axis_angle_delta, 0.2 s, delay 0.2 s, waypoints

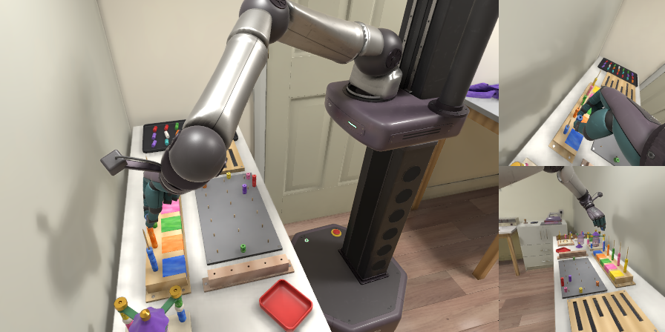R 672 228 179, 34 3 -94, 10 -100 0, 1, tips 15 34 124, 16 57 126, 6 44 66, -10 42 58, -22 41 53. Base. Camera 614 699 611, -23 -78 -59, -96 29 -1

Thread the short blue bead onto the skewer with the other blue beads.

position: 1.3 0.1 -0.3; rotation: -0.55 -0.26 0.79 0.6; gripper: 0.0; thumb: 0.1 0.7 -0.2; index: 0.1 -0.6 -0.2; middle: 0.0 0.0 0.0; ring: 0.0 0.0 0.1; little: 0.0 0.0 0.0
base: 0.0 0.0 0.0
